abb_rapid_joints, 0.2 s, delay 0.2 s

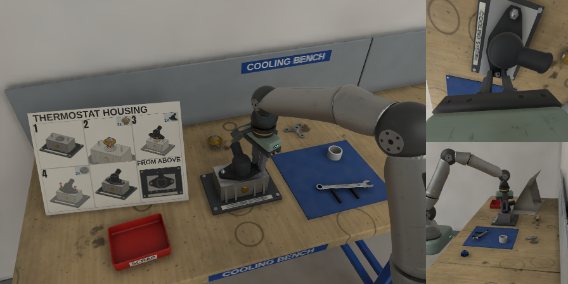R joints -19 19 0 97 0 63 89, 513 163 949, 0 0 -100, 94 33 0, 19. Torso joints 402. Camera -142 477 1657, 73 -19 -66, -26 -96 -1
MoveAbsJ [-18.9,19.1,0.1,97.2,0.1,63.4,89.5], vmax, fine, tool0;
g_MoveTo 19.2;
Set_torso [401.7];

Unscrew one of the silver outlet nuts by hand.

MoveAbsJ [-25.9,19.4,-8.6,97.1,3.1,63.5,136.6], vmax, fine, tool0;
